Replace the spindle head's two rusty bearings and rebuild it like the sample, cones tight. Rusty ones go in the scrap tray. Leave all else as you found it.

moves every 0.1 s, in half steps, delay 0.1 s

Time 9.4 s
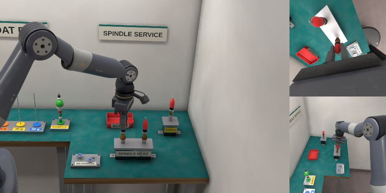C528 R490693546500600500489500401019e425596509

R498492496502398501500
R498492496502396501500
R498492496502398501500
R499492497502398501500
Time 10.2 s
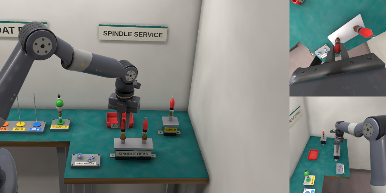C528 R490693547500600500599500487019e425596509

R499492497502400501500
R499492497502400501500
R499492497500398500500
R499492497500398500500
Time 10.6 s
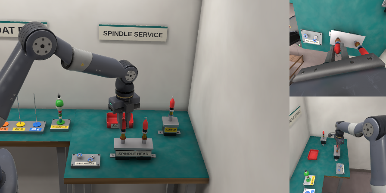C528 R490693547500600500580500560019e425596509

R499492497500396500500
R499492497502398501500
R499492497502398501500
R499492497502404501500
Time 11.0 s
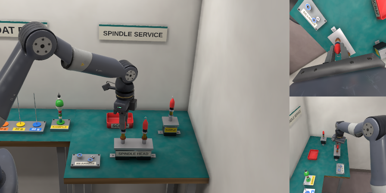C528 R490693546500600500515500599019e425596509

R499492497500440500500
hold
hold
hold
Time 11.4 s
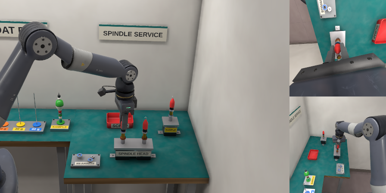C528 R490692546500600500470500595019e425596509

R499498497500516500510
R499502497500536500508
R499504497500566500500
R498504499500592500500
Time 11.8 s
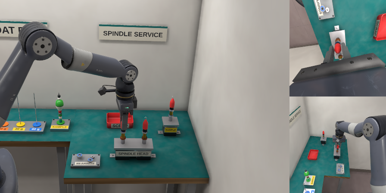C528 R490692546500600500482500598027e425596509

R497502498498604499500
R497500498498608499500
R498498499500608500500
R499498497500610500500
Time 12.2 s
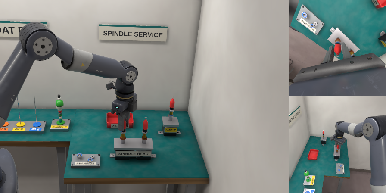C528 R490693546500600500554500584027e425596509

R499500497500608500500
R497500498498608499500
R498498499498608499500
R498498499500608500500
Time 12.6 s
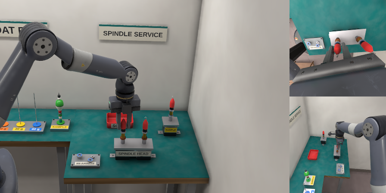C528 R490693546500600500598500518027e425596509

R499498497500606500500
R499498497500608500500
R498498499500608500500
R498498499500606500500
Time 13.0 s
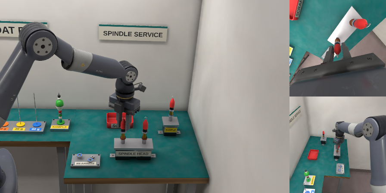C528 R490693546500600500580500440027e425596509

R498498499498606499500
R499498497498608499500
R498498499500608500500
R498498499500608500500
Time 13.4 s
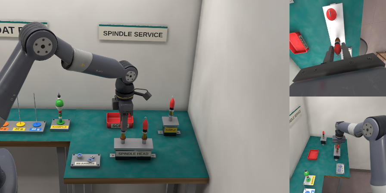C528 R490693546500600500512500401027e425596509

R499500497500608500500
R499500497500606500500
R498498499498606499500
R498498499498606499500
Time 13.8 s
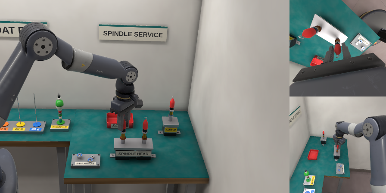C528 R490693546499600500436500424027e425597509

R498498499500606500500
R499498497500608500500
R499498497498608499500
R499498497498608499500
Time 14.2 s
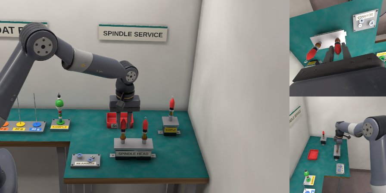C528 R490693546499600500400499494027e425597509

R498498499498608499500
R498498499500600500500
R498500499501560498500
R499498497501524498500
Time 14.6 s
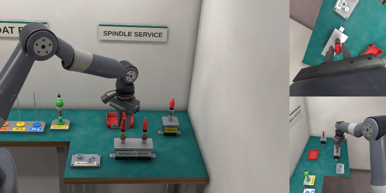C528 R490693546499600500426500567027e426597509

R498498499500504500500
R498498499500500500473
hold
hold
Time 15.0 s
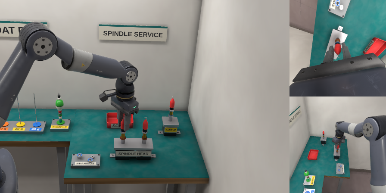C528 R490693547500600500433500574025e425596509

hold
hold
hold
R499498497500452500500
R499496497500406500500
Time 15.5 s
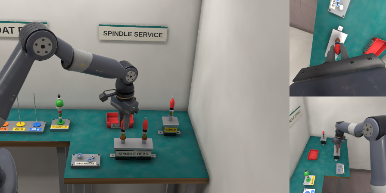C528 R490693547500600500433500574019e425596509

R499494497500392500500
R499494497502390501500
R499492497502390501500
R499492497502390501500
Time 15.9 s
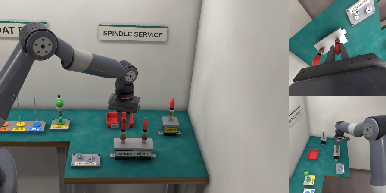C528 R490693547500600500400500507019e425596509

R499492497502390501500
R499492497502392501500
R499492497501390503500
R499492497501390503500
